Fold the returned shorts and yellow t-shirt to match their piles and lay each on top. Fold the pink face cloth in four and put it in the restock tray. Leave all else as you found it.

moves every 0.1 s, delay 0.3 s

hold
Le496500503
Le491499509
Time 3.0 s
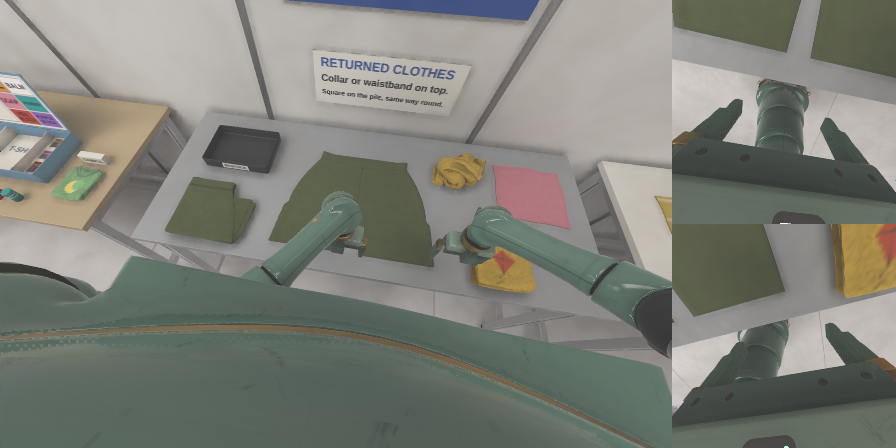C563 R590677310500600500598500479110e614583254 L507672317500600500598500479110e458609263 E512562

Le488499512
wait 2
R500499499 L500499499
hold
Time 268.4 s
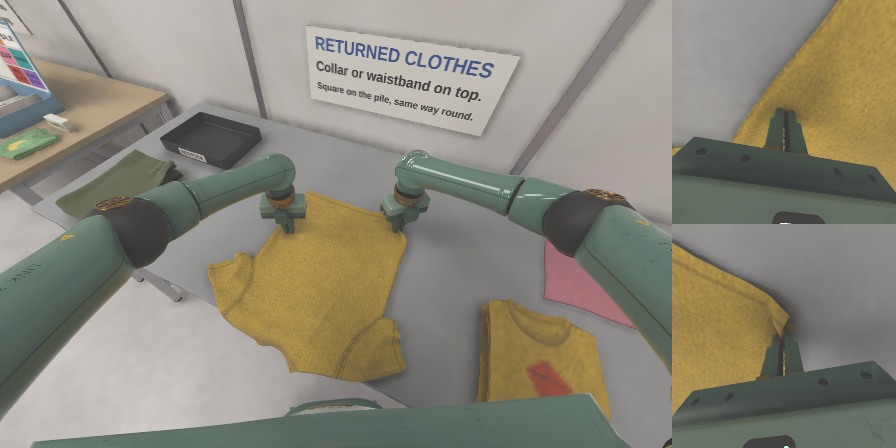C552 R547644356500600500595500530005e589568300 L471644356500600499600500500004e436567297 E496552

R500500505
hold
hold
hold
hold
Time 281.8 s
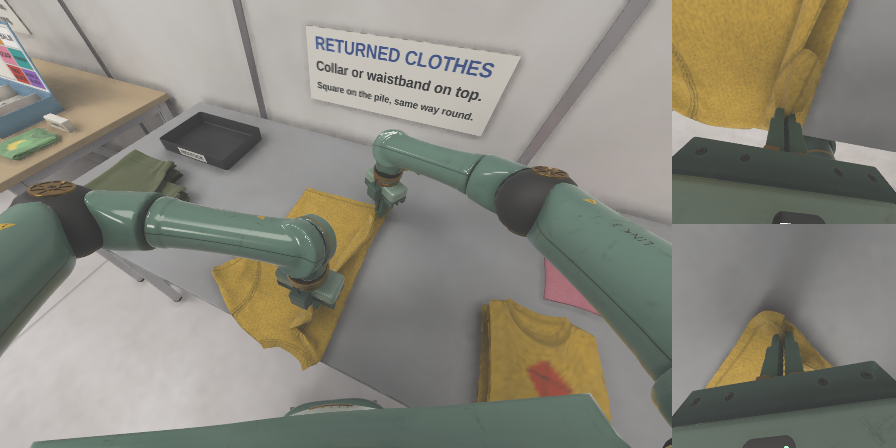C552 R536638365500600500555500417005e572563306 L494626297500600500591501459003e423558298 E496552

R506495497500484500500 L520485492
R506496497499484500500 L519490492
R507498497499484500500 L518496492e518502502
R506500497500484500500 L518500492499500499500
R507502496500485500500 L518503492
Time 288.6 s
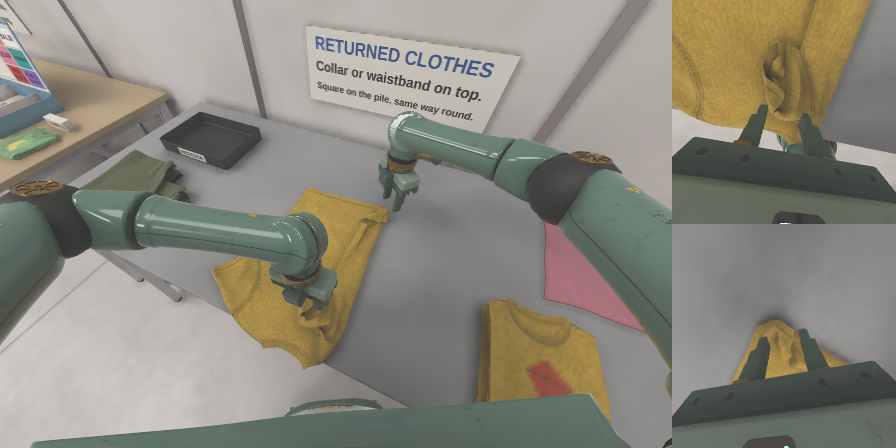C552 R544628365500600501537500407042e581557306 L490628298500600500592500461044e419559296 E496552

hold
hold
hold
R500499499 B501502500
B504508500
B508516501
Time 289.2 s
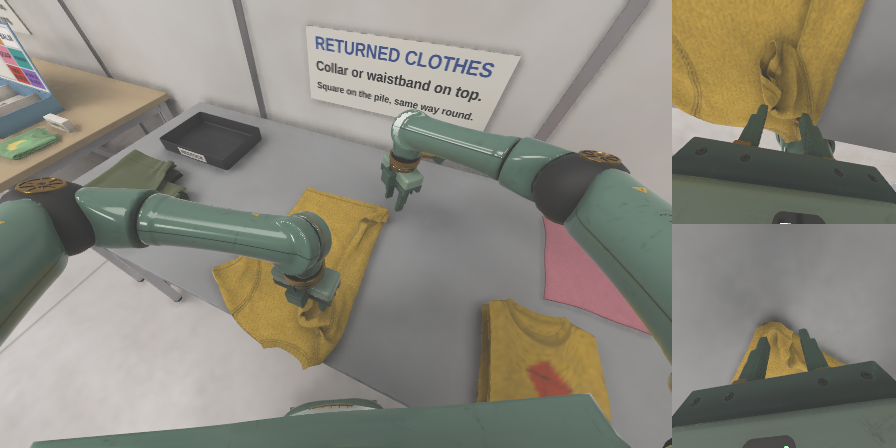C552 R544628365500600500537500407042e582557306 L491628298500600500592500461044e420559296 E496552

B512524501
B516532500
B519538500
B521543501
B523546501
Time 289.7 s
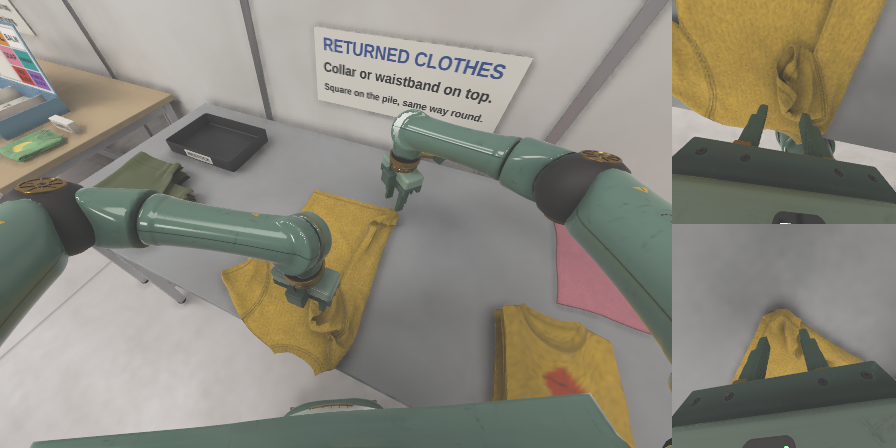C552 R544628365500600501537500407042e583557305 L491628298500600500592500461044e421559296 E496552

B524548501
B525549501
B524548500
B522545500
L501499499 B520541501
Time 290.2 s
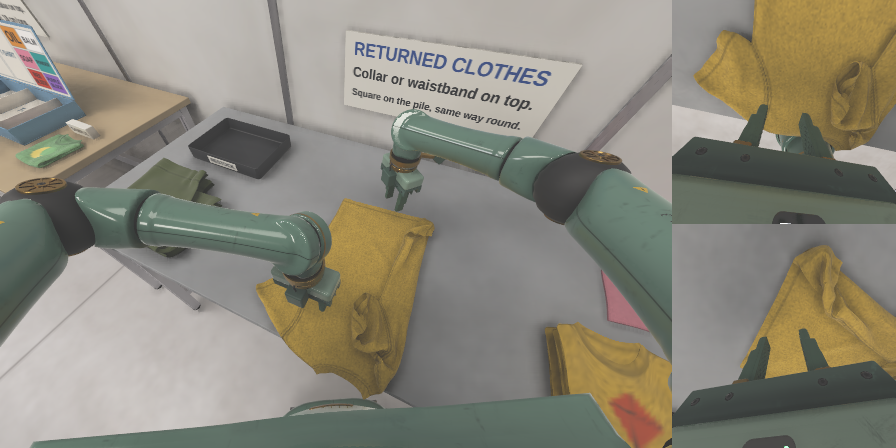C552 R544628365500600500537500407042e585557304 L491628298500600500592500461044e422559295 E496552

B517535501
B514528500
B510520500
B506512500
hold
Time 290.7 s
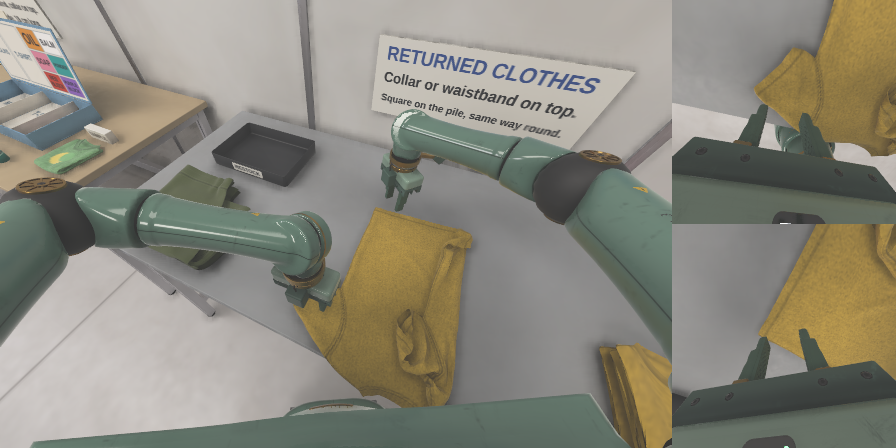C552 R544628365500600500537500407042e584557305 L491627298500600500592500461044e422559295 E496552

hold
hold
hold
hold
R499507502500500500493 L501508500500498500500
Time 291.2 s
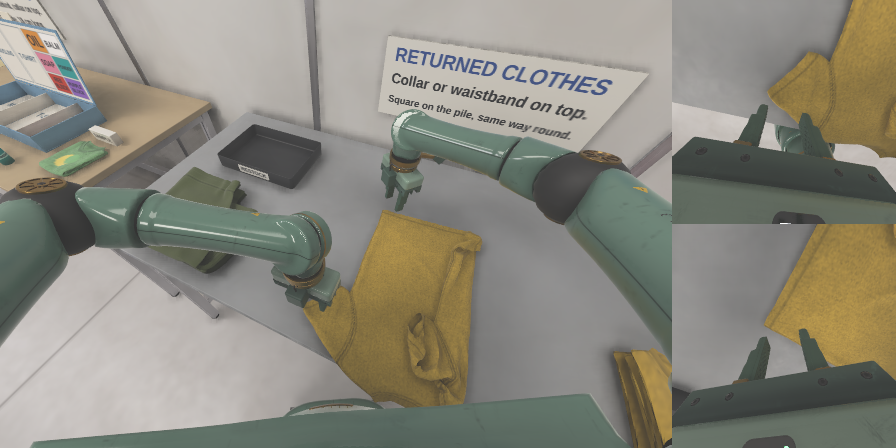C552 R544628365500600500537500407042e582557306 L491627298500600500592500461044e420559296 E496552

R499515504 L503516500500496500500
R498520505 L503520501500495500500
R499520505 L502519501500495500500
R498519505 L502519501500495500500
R499517504500499500500 L503518501500495499500
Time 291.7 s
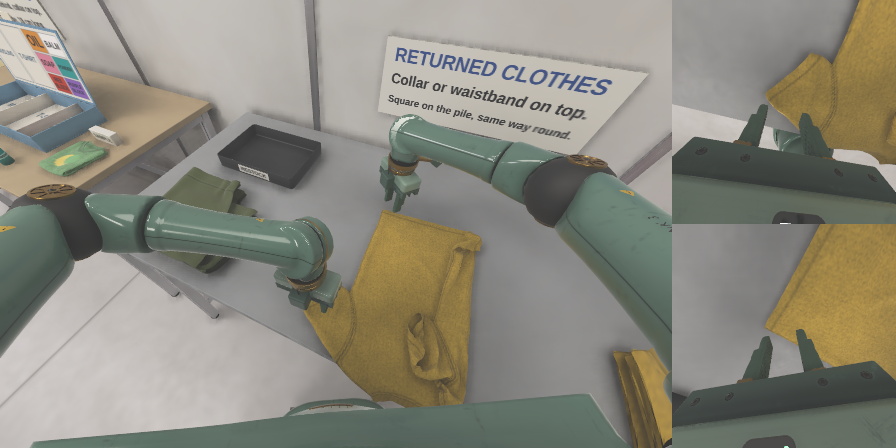C552 R543632367500600500537500407035e579559306 L491632298500600500593500464044e421561296 E496552

R499511503 L502512500
L500504500501499500500
hold
R501499499
hold
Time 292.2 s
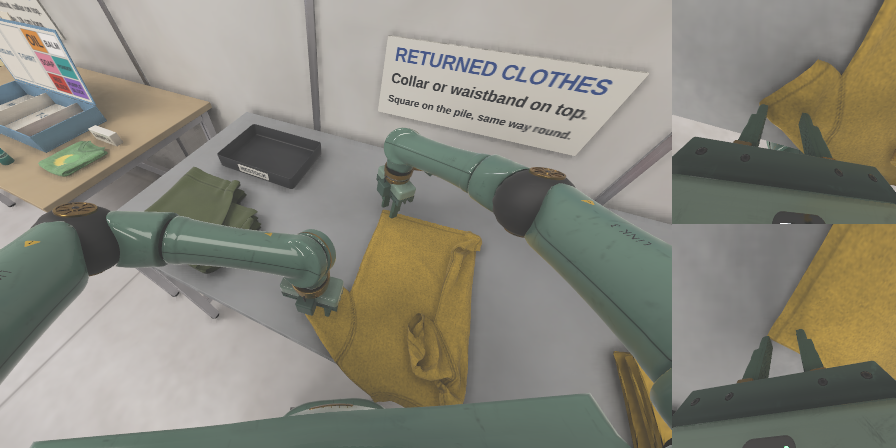C552 R543640369500600499538499407035e571563305 L492640299500600500596500471044e423567294 E496552

hold
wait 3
R499499500 L499500500
hold
hold
hold
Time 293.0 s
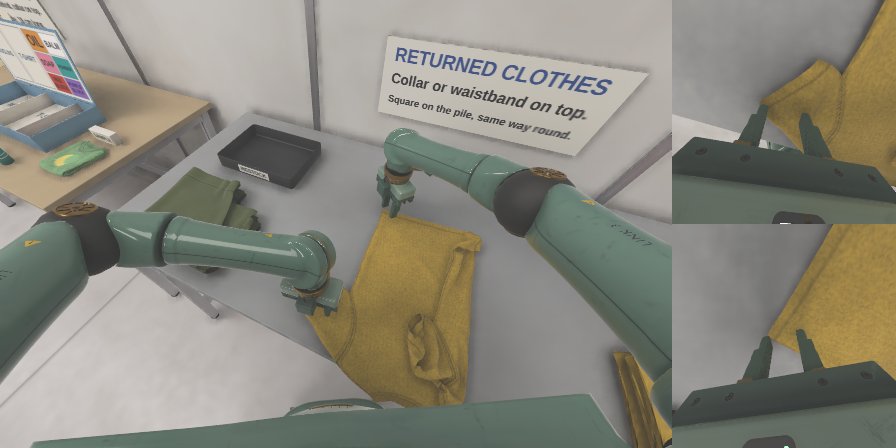C552 R543640369500600500538500407035e571564306 L492640299500600500596500471044e423567294 E496552

R501504499 L501504499
R501509499 L501508499
R501511499 L501510499
R501510500501501500500 L501509499
R500506500
R500502499500500500500
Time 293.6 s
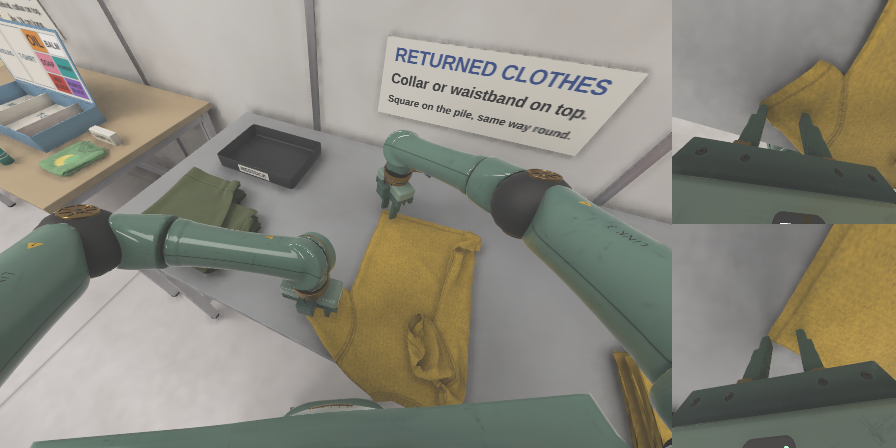C552 R543642369500600500538500407035e570564305 L492642299500600500596500471044e423568294 E496552

L500500499
hold
hold
R500501500 L500501500
R500502500
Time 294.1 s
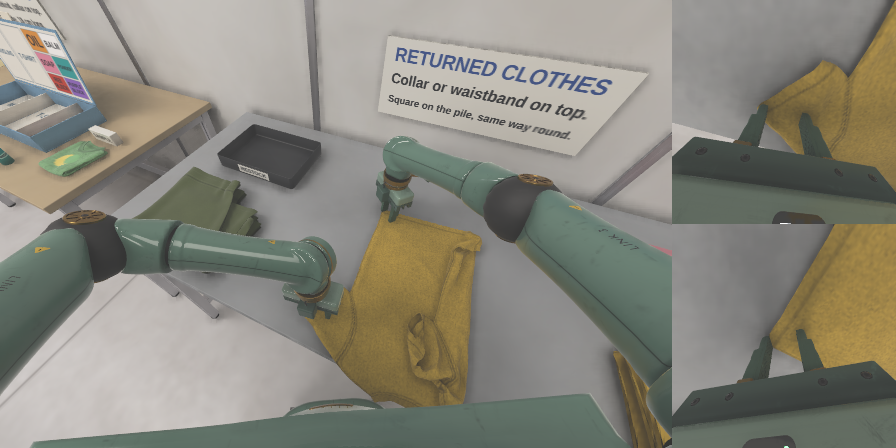C552 R543645368500600500537500407035e568566305 L492644299500600500596500471044e423570293 E496552

R500503500 L500502499
R500503500 L500502499
R500503499
R500503499 L500502500
hold
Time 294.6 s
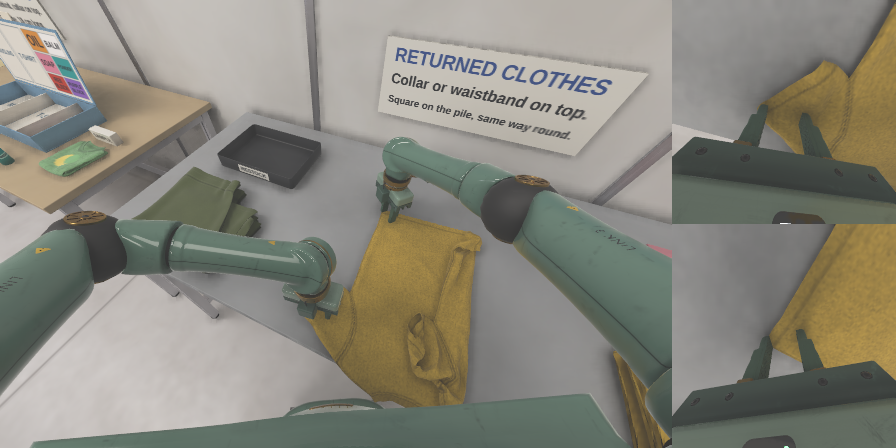C552 R543646369500600500537500407035e567566305 L492645299500600500596500471044e423570293 E496552

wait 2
R500503499500500500490 L502502499499500500490
R501503497500500500490 L504503498499500500490
R502503495500500500490 L506502498499500499490
R503503494500500500490 L506502498500500499490
R502504494500500500490 L506502498500500500490
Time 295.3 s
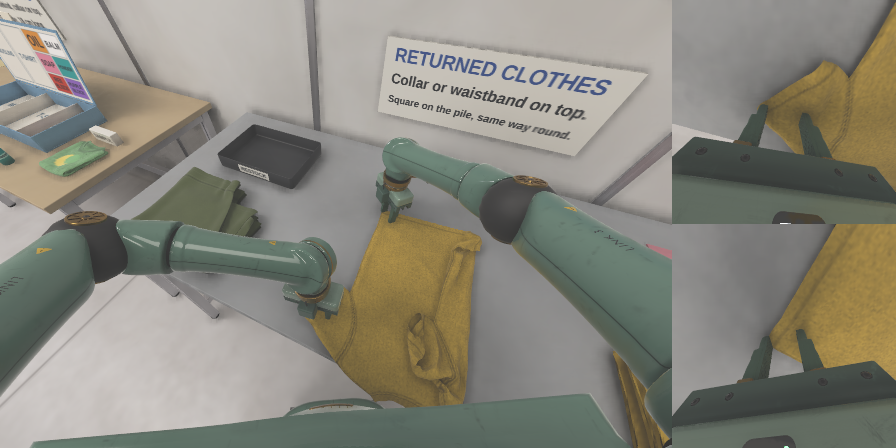C552 R543646369500600500537500407025e568566305 L493645299500600500596500471035e424570293 E496552

R502504495500500500493 L506502497500500500490
R502503495499500500493 L506502498500500500490
R502503495 L505503498499500500490
R502504497499500500495 L503502499499500500492
L501502499500500499492
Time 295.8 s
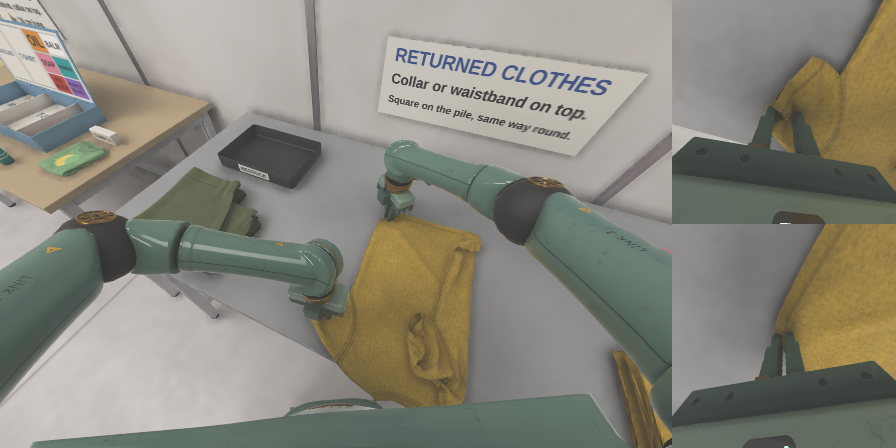C552 R544646367500600501537501407006e572567305 L496645298500600500596500471023e426571294 E496552

R501503498500500500500 L500503500500500499495
hold
hold
L500502500
hold
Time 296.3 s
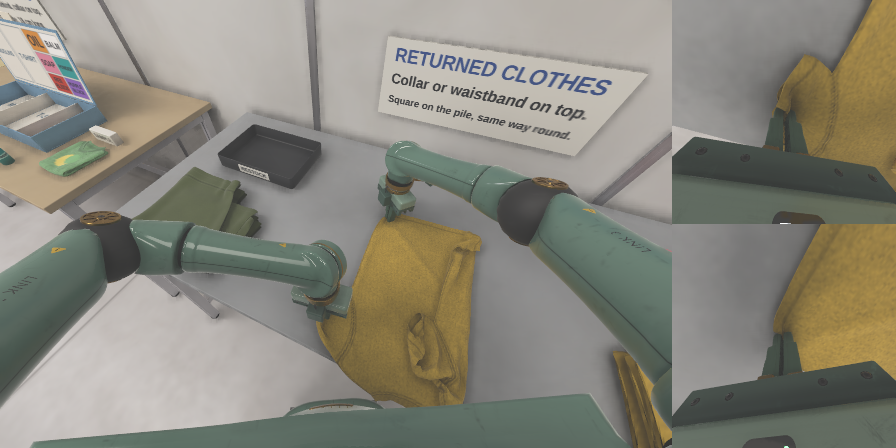C552 R544646366500600500537500407002e574567304 L497645298501600500596500471003e427571294 E496552

hold
R501501499500497500500 L500497500
R502498499499493500500 L501490499500501501500
R502494499499490500500 L504483499
R503490499500488500500 L506478498500502500500
R503489498500486500500 L507476497500502500500
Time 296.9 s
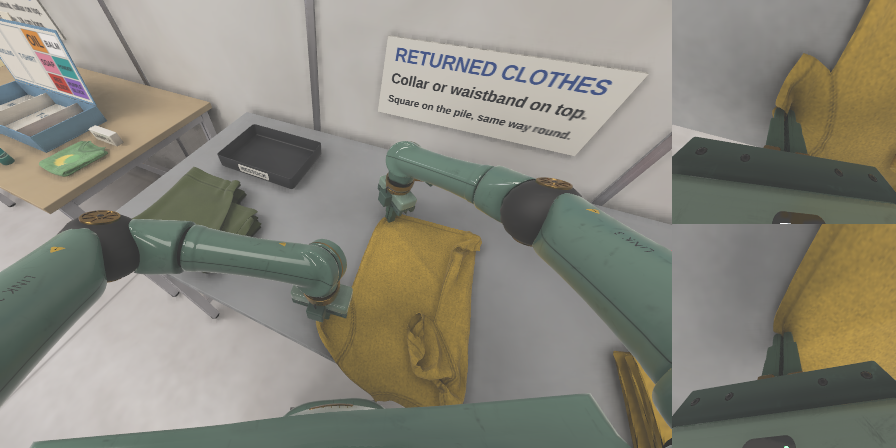C552 R544645365500600501540501408002e575567304 L497644297500600500596500471003e427571294 E496552

R503490498499486500500 L508477496
R504490498499485500500 L511478495500502501500
R506491497500485500500 L514478494
R507492496500486500500 L517480492500502500500
R507493496500486500500 L518483492499502500500
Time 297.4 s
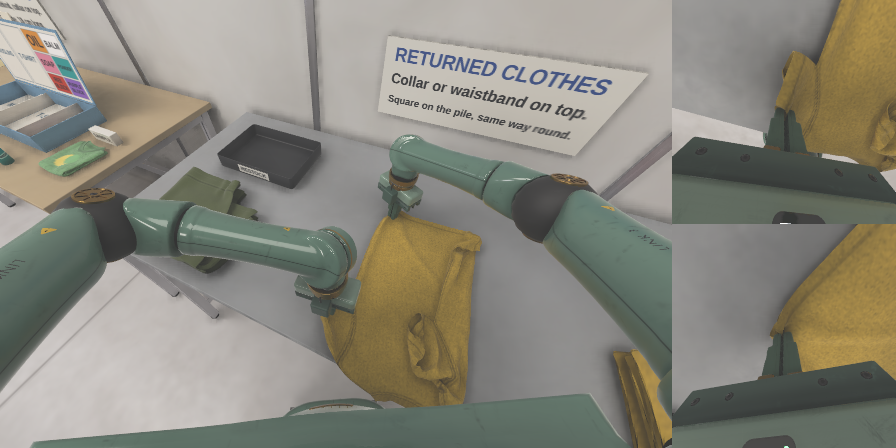C552 R546641365500600499560500420002e578565304 L500633296500600500595500468003e429564297 E496552

R507494497500485500500 L519486492499502500500
R508495497500485500500 L520488492500502500500
R509496496499486500500 L521490491500502500500
R509496495499486500500 L522491490500502500500
R509497496500486500500 L523493490500502499500
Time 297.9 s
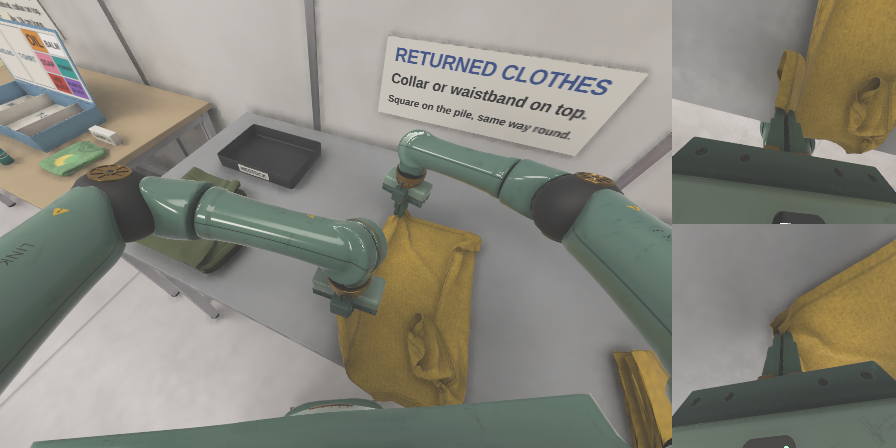C552 R549637363500600500579500439002e584564303 L510624292499600499593500464003e438557300 E496552

R509498496500485500500 L523496490500502499500
R509500495500485500500 L523499490500502500500e523504497
R509501495500486500500 L523502490500502500500
R509502496500486500500 L523505490500502499500
R509503496499486500500 L523507490501502499500
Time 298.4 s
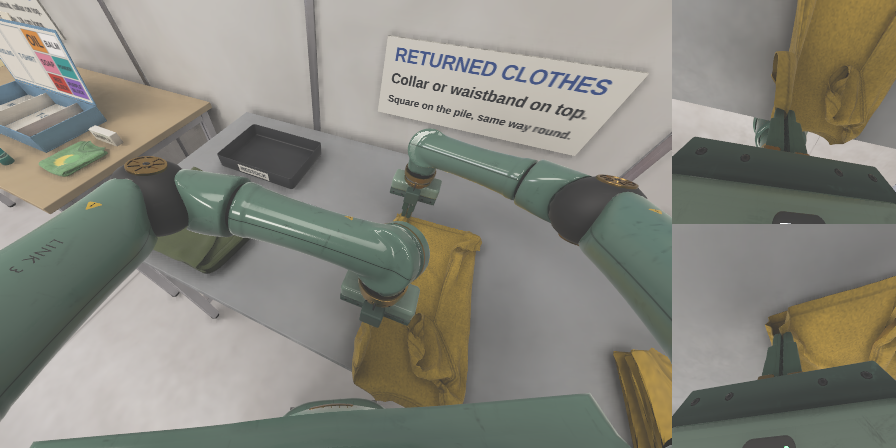C552 R554636361500600500592500462002e589563301 L521621287499600500592500461003e450555301 E496552

R509503496500485500500 L522508490501502500500
R508503496500485500500 L521510490500502500500
R507504496500486500500 L519513491500502499500
R507504496500486500500 L518515492500502499500
R506505497500485500500 L517517492500502499500
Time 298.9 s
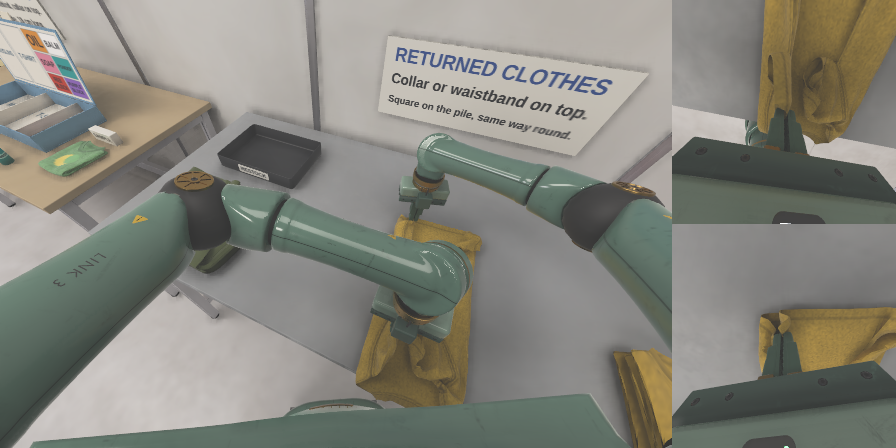C552 R559637359500600500599500487002e594564299 L533624282499600500591501458003e463558298 E496552

R506505497500485500500 L515518493500502500500
R505505498500486500500 L512518494500502500500
R504504498500486500500e503499499 L510515495501502499500
R503504498500486500500 L508513496501502499500
R503504498500487500500 L506511496500502500500
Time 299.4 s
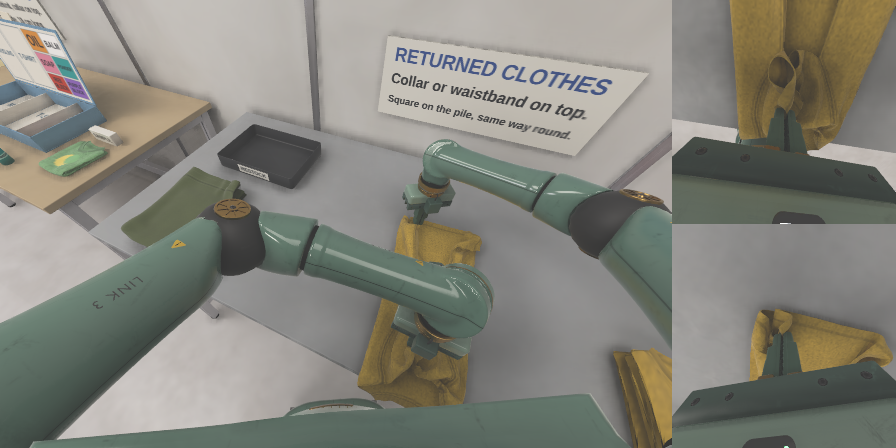C552 R562640358500600500599500516002e596566297 L542634278499600499589500454003e473565291 E496552

R502503499500489500500 L504509497500502500500
R501502499500492500500 L503506499
R499501500500495500500
L500501499
hold
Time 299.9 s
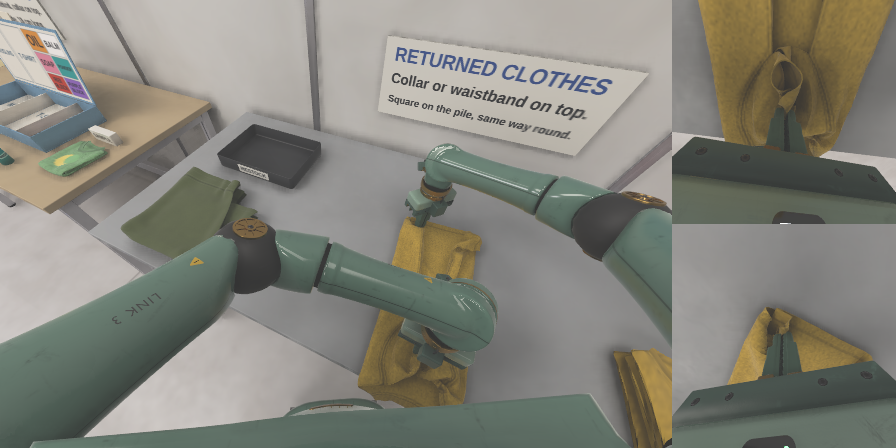C552 R564642357500600500594500535002e597566297 L545639277500600500588500452003e476568288 E496552

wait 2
R501501499 L500500500
L500501500
R500502499
R499502500 L500501499
R499502500 L500502499
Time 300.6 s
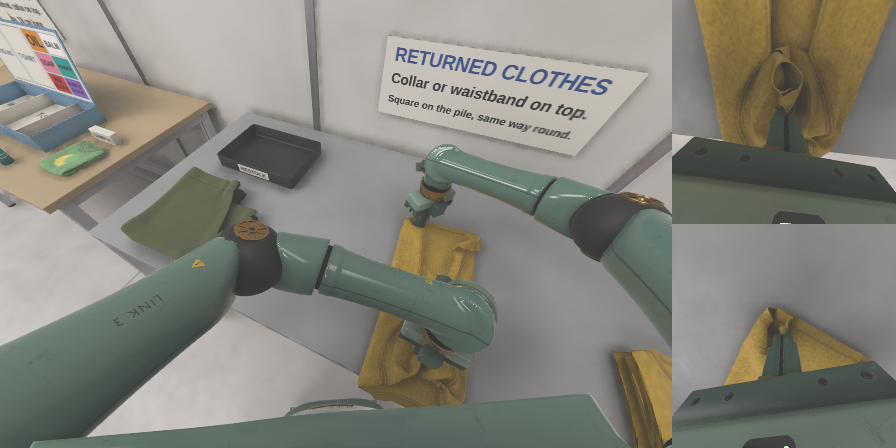C552 R564643357500600500593500538002e597567297 L546640277500600500588500452003e476569288 E496552

R500502500
L500501500
R500501499 L500501500
R500502499
hold
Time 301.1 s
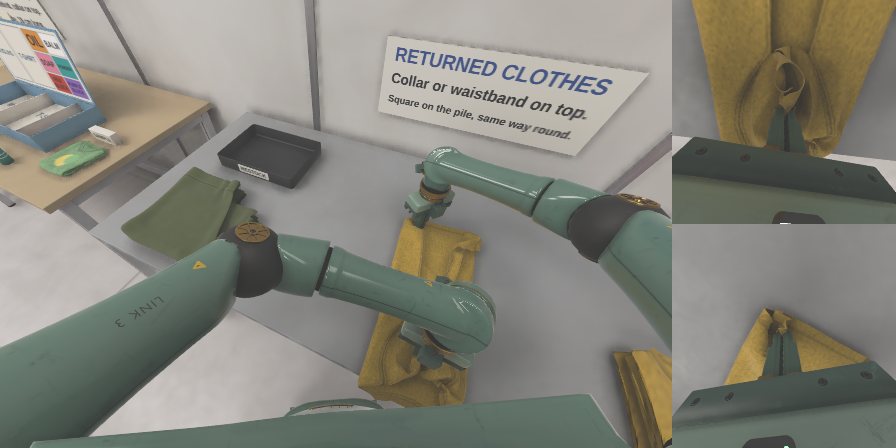C552 R564644357500600500593500538002e596567297 L546641276500600500588500452003e476569288 E496552

R499502500
L500501499
R499501499 L499501498
R499501497 L499501497
R498501495 L498500496
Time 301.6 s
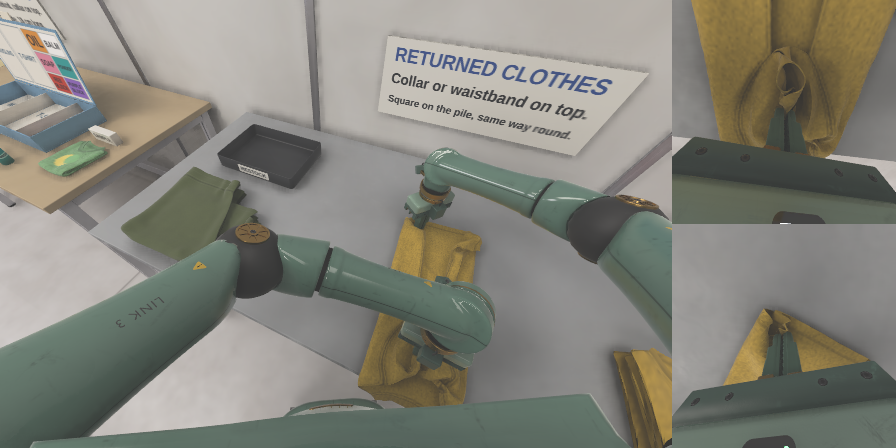C552 R564644357500600500593500538002e596568297 L546641277500600500588500452003e476570288 E496552

R497502493 L497500493
R497502492 L497501492
R497501492 L497501493
R498502493 L497501495
R499502495 L498500496
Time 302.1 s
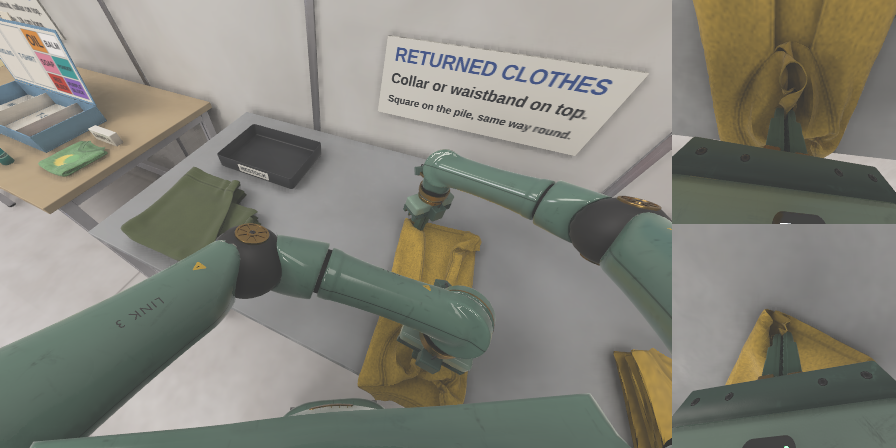C552 R563645356500600500593500538002e597568296 L545641275500600500588500452003e476570288 E496552

hold
L500500499
R500502498
hold
R500500500500500500500
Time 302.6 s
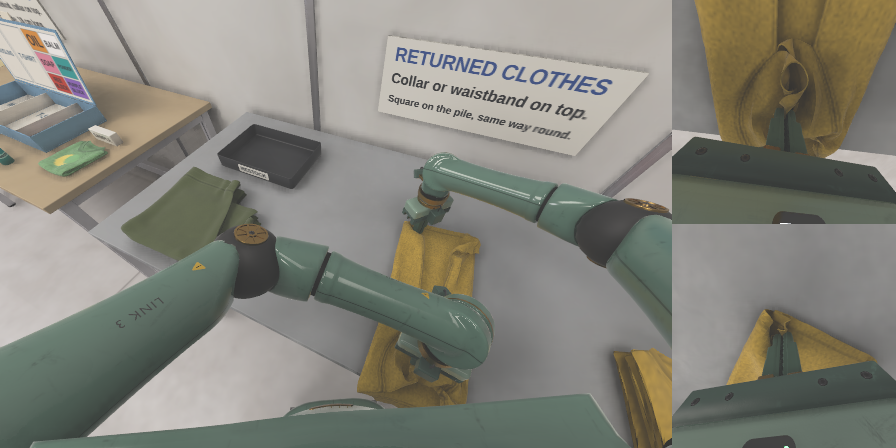C552 R562645353500600500593500538002e599568295 L544642272500600500588500452003e476570288 E496552

hold
R500500500
hold
hold
R500500500
hold
hold
R500500500500500500528 L500500500500500500532
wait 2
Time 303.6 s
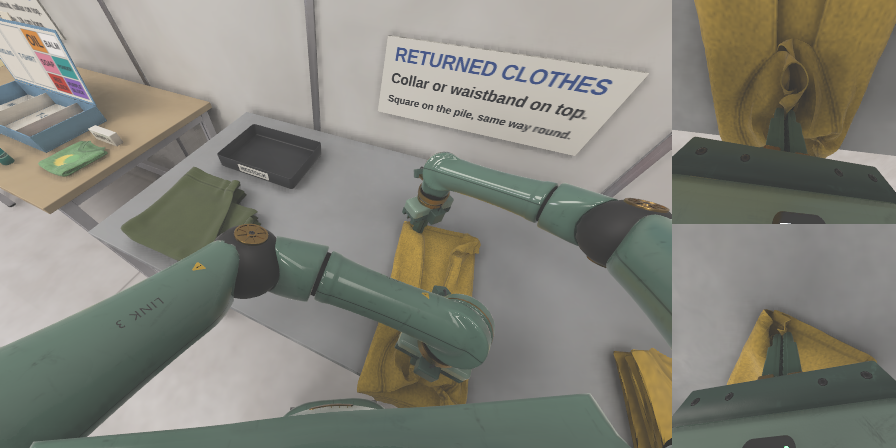C552 R562644353500600500593500538002e599568295 L544642272500600500588500452003e476570288 E496552

hold
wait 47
R500497499 L499496499e498502500
R500492498 L499490499e496504500
R500486498 L500484500500501500500e496501501
R499482499 L500481501
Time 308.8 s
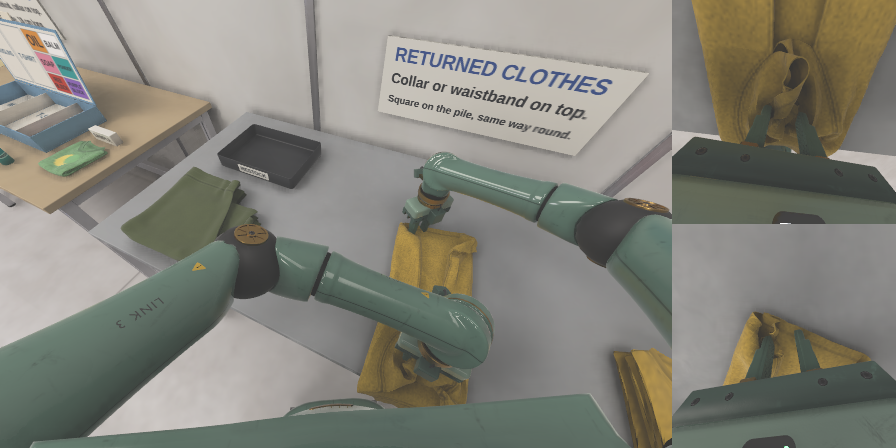C552 R562644353500600500593500538030e599568295 L544642273500600500588500452035e476570288 E496552

R499479500500499500500 L500479501500502500500
R500479500500498500500 L501479502500502500500
R500480500499498500500 L501481502500502500500
R500483500 L501483502
R500488500500499500500 L501488501500501500500
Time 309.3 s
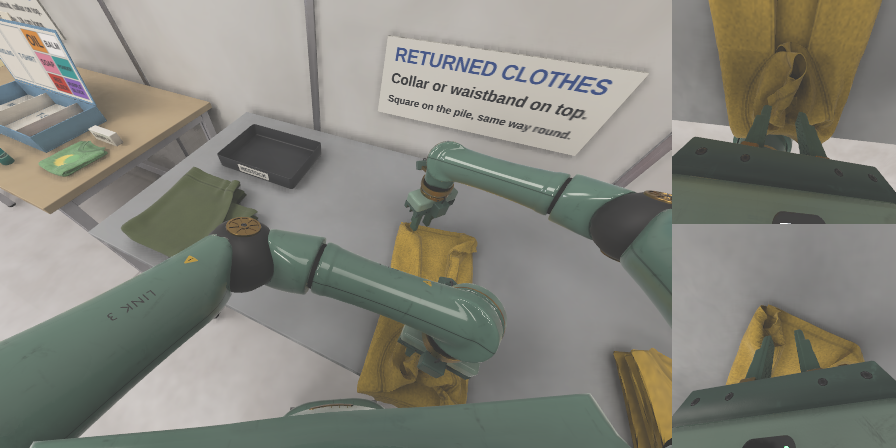C552 R562636353500600500592500539030e601564295 L544633273500600500587500450035e474569289 E496552

hold
hold
hold
hold
R496499499500497500520 L495500507500502500515
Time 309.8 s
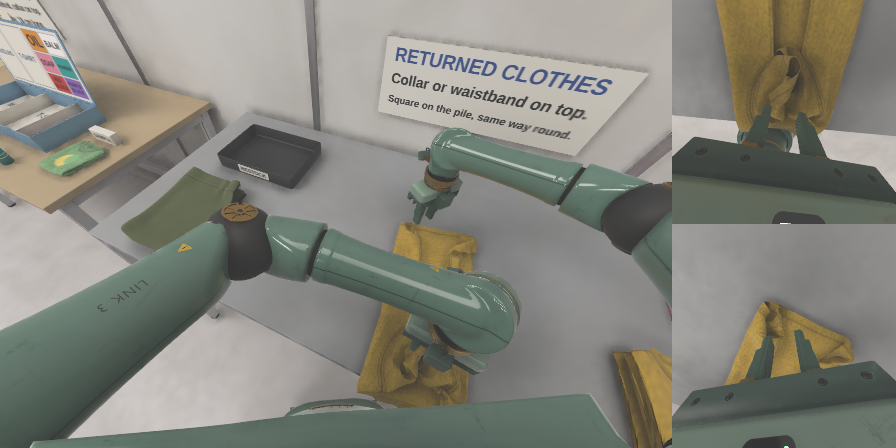C552 R562630353500600500591500541030e603561296 L544627273500600500586500448035e475564291 E496552

R493499500500494500500 L489500514500505500500
R488498501500491500500 L483499522500508500500
R486498502500488500500 L479499528500509500500
R484497502500486500500 L477499531500510500500
R484497502500486500500 L476500532500511500500e473504506
R483497501500486500500 L476499532501511500500e474504505
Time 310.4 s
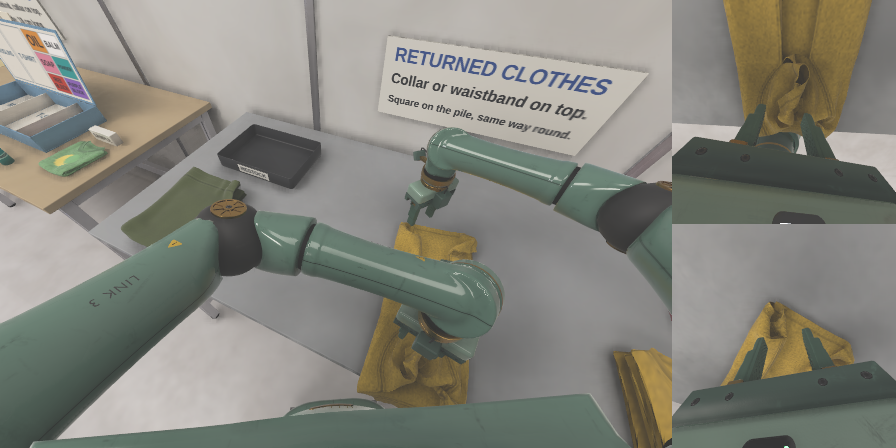C552 R559630353500600500588500547050e601561296 L540627279500600500582500443050e470564293 E496552

R483498501500486500500 L476500532501511500500
R483498501500486500500 L476499532500511500500
R484497502500486500500 L476499533500511500500
R483497502500486500500 L476499532501511501500
R483497501500487500500 L476500532501511501500
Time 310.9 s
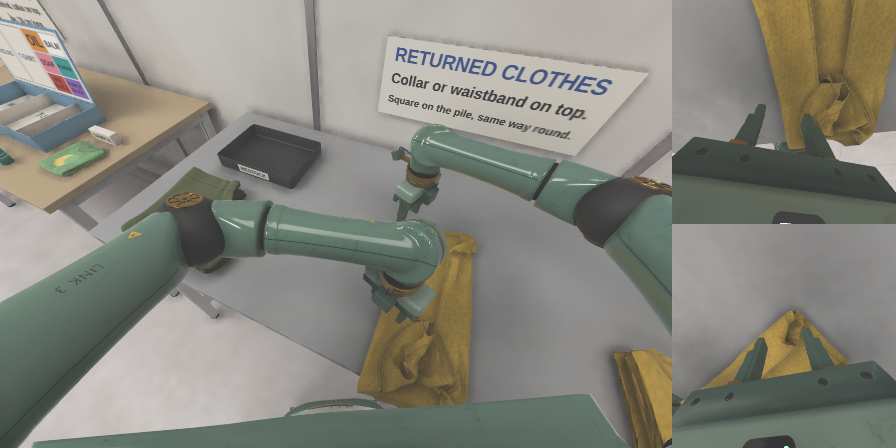C552 R551629354500600500573500568050e596562299 L528626296500600500569500428050e456565297 E496552

R484497501500486500500 L477500532500511500500
R484497502500486500500 L477499532500511500500
R484498502500486500500 L476499532501511500500
R483498501501486500500 L476499532501511500500
R483497501501486500500 L476500532500511500500
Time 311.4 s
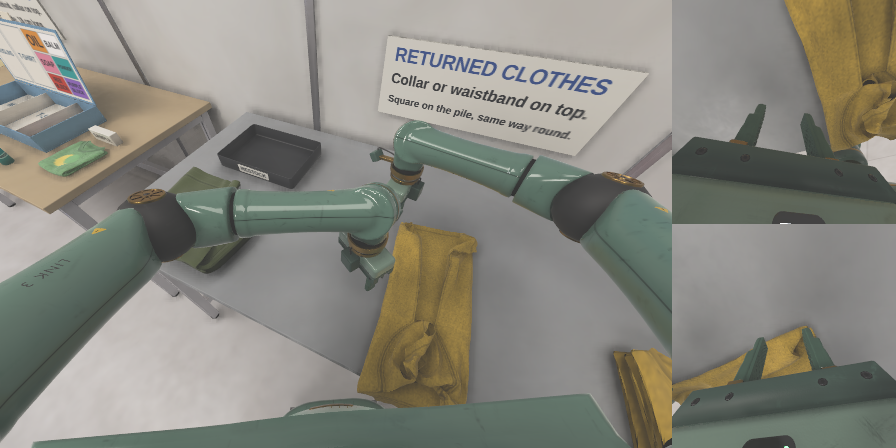C552 R542628355500600499554501584050e589562302 L516626313500600499553500415050e445565298 E496552

R484497502500487500500 L476499532500511500500
R484497502500487500500 L476499532501511500500
R484498501500486500500 L476499533501511500500
R483497501500486500500 L477499532501511501500
R484497502500486500500 L477499532501511501500
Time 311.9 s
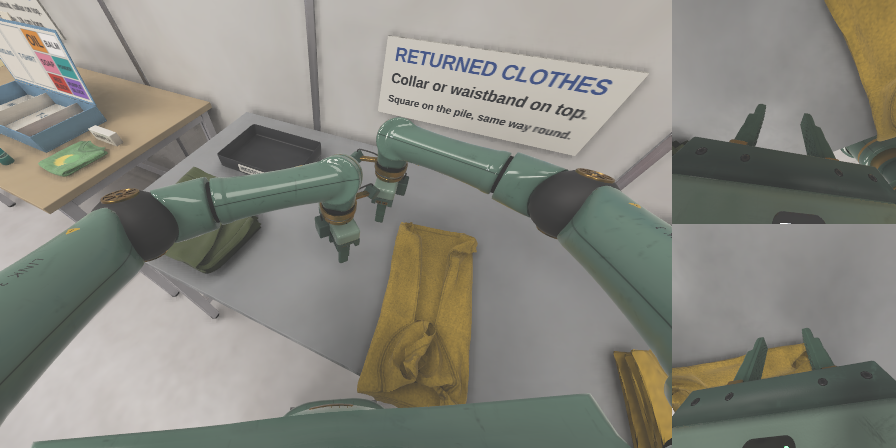C552 R533627357500600500531500595050e582563304 L504626330500600499535499406050e439565298 E496552

R484498501500486500500 L477499531501511500500
R485498501500487500500 L478499529501510500500
R487498501500490500500 L482499524501508500500
R491498501501493500500 L487499518501506500500
R495499500501496500500 L493499510501504500500
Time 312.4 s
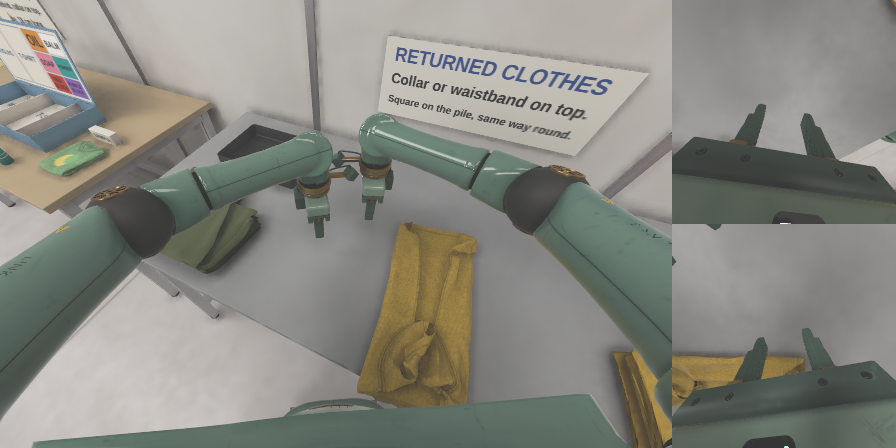C552 R525626358500600499506501600050e574563305 L491625347500600499516499401050e438564298 E496552

hold
R500499499
hold
hold
hold
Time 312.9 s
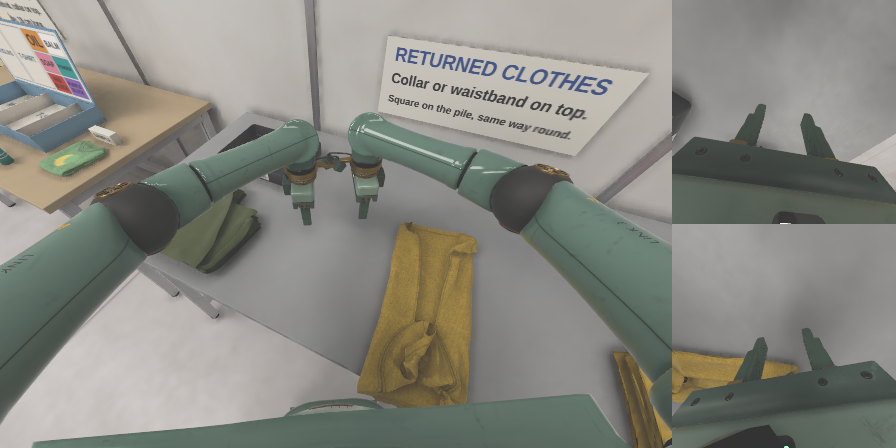C552 R521625358501600500494500600050e570562306 L485625355500600500506500400050e440563299 E496552

hold
R501500499
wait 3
R500499500 B500500496
B502498486
B504496470
L502500500 B505494455
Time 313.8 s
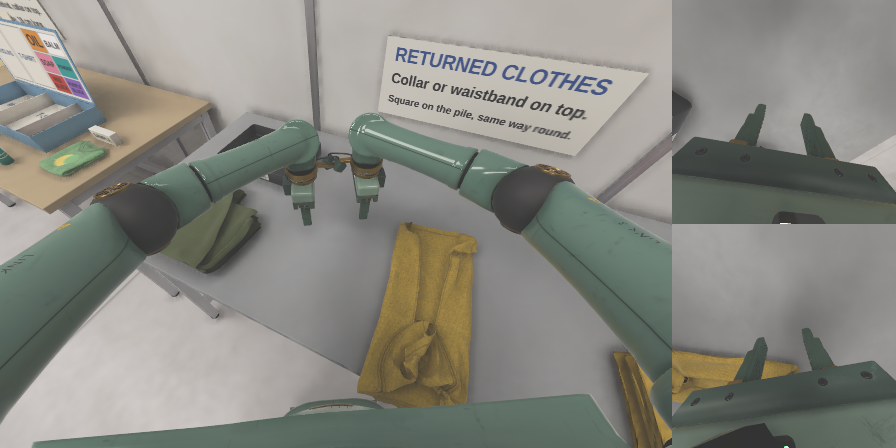C552 R521625358500600500494500600050e570563306 L485625355500600500506500400050e440563299 E496552

B506492442
B508490434
B508490428
B508490426
B508490428
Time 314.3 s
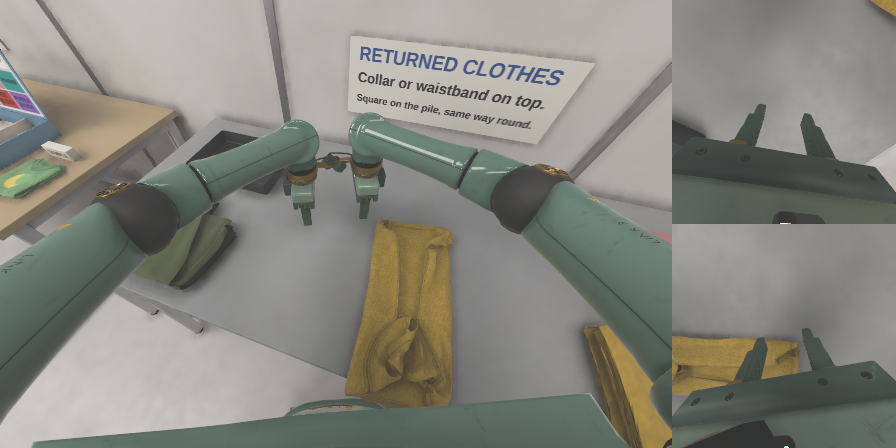C552 R521625358501600500494500600050e570562306 L486625355500600500506500400050e440563298 E496552

B508491436
B506492446
B505494459
B503496474
L499499499500500500500
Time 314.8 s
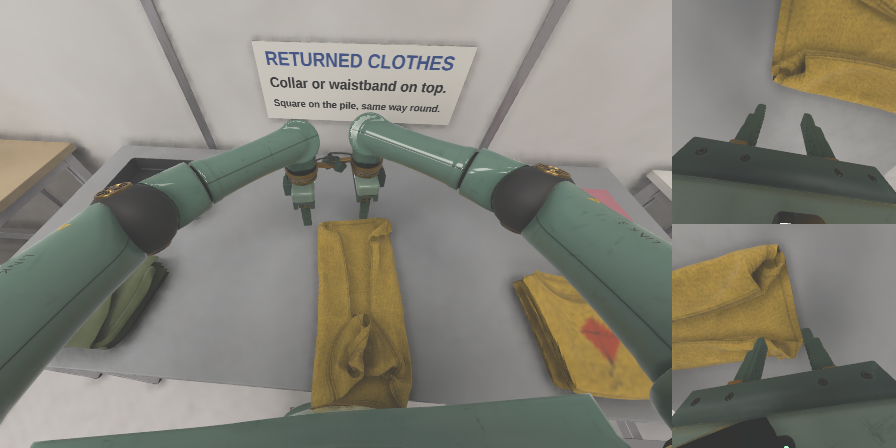C552 R521625358500600500494500600050e572562305 L485625355500600500506500400050e441563300 E496552

hold
hold
hold
hold
R499505498500499500500 L499505497500499500500
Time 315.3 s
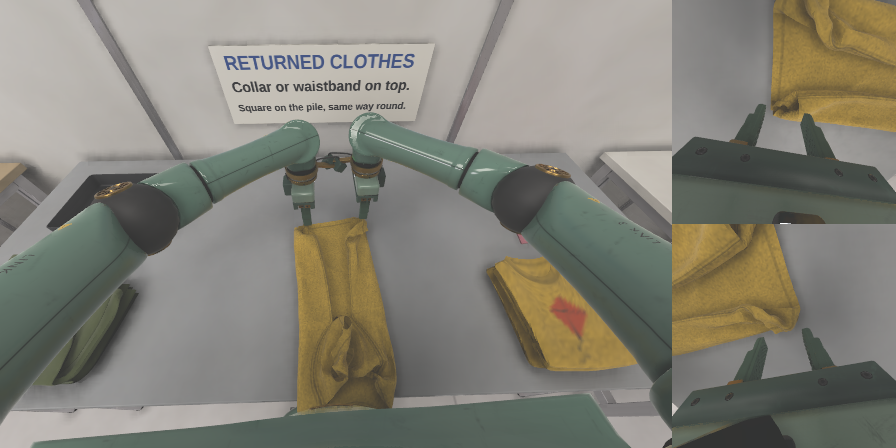C552 R521625358500600500494500600050e570562306 L485625355500600500506500400050e440563299 E496552

R497510496500498500500 L498510495500498500500
R496515495500497500500 L497516494500497500500
R496518496500497500500 L497518494500497500500
R497520496500497501500 L497519494500497500500
R498520496500497501500 L498519496500497500500
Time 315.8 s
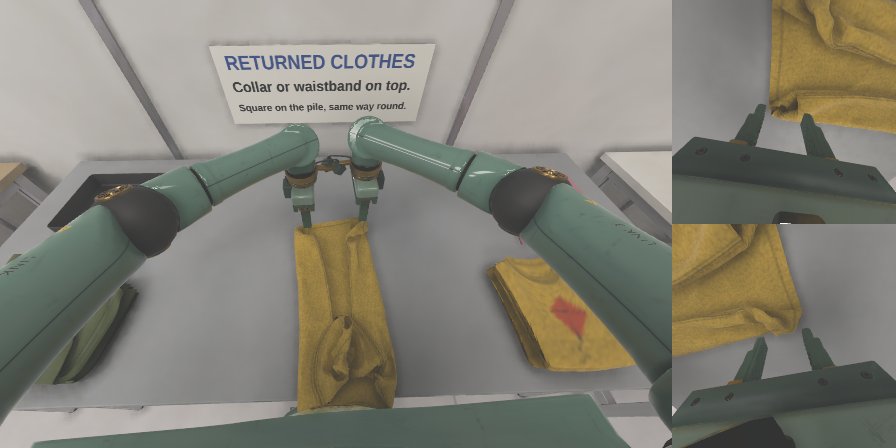C552 R521627357500600500493500600050e570564306 L485627354500600500507500400050e440564298 E496552

R499519498501497500500 L499519498
R499519499 L500520498500499500500
R500517500 L500517499501499500500
R500514499 L500514499
R500507499 L500507500
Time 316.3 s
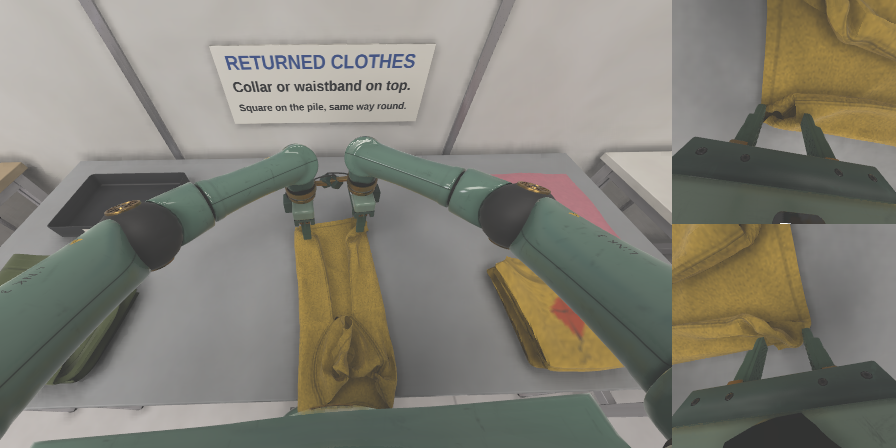C552 R519638356500600500487500599050e567569304 L484637352500600499512500401050e440569296 E496552

R500502500 L500502500
hold
hold
hold
hold
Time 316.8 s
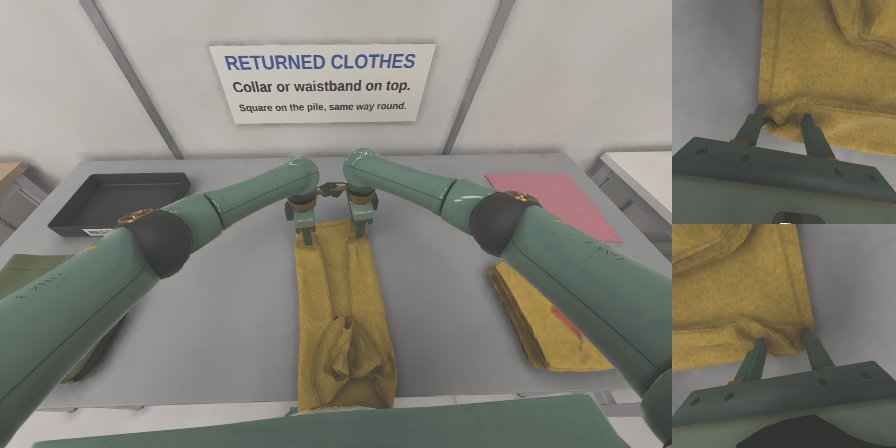C552 R519643356500600500487500599050e565571303 L484643352500600500513500401050e442572295 E496552

hold
R500501499 L500501499
R500502499 L500502499
R500503500
R500503500 L500502500
R500503500
hold
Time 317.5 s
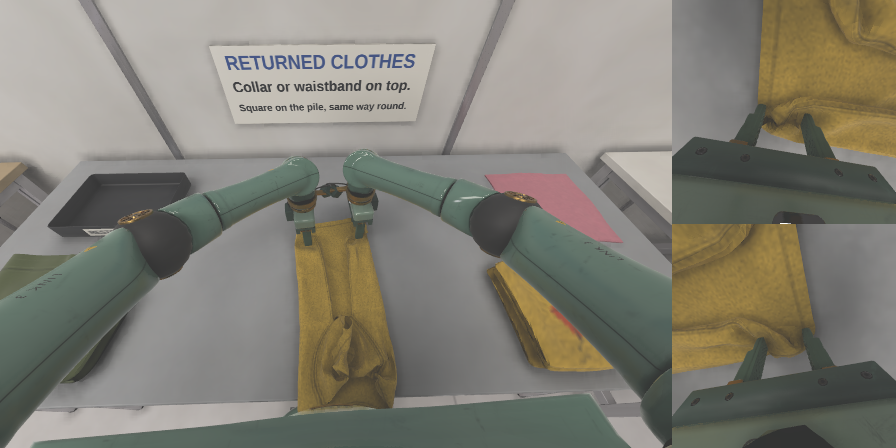C552 R519644356500600500487500599050e565572303 L484644352500600500513500401050e442572295 E496552

hold
hold
R500503499500500500500 L500503499
hold
L500502500
hold
R500502500
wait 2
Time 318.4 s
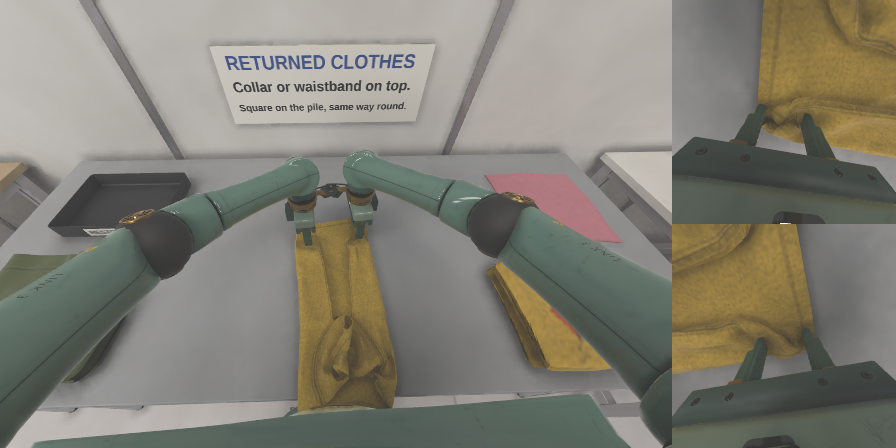C552 R519645356500600500487500599050e564572303 L484644352500600500513500401050e442572295 E496552

R501503498500500500490 L500502498500500500490
R501503496500500500490 L501502495500500500490
R501503494500500500490 L501503493500500500490
R501503493500500500490 L501503493499500500490
R502503492500500500490 L501503493499500500490
R502503493500500500490 L501503493500500500490
R501504494500500500490 L500503494500500500490
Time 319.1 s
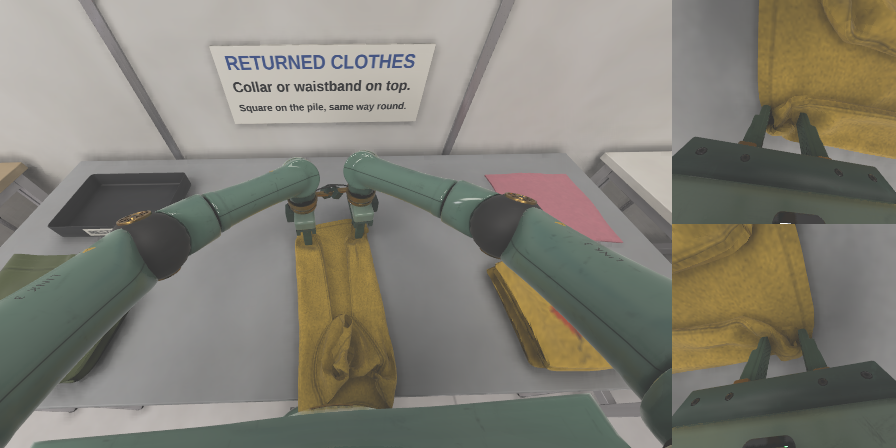C552 R519645355500600500487500599039e565572302 L484644351500600501513501401032e441572295 E496552

R501504495500500499490 L500503495499500499490
R502503497500500499490 L500503496499500500493
R501503498500500500490 L500503498500500500494
R501503499500500500494
R501503499500500499495
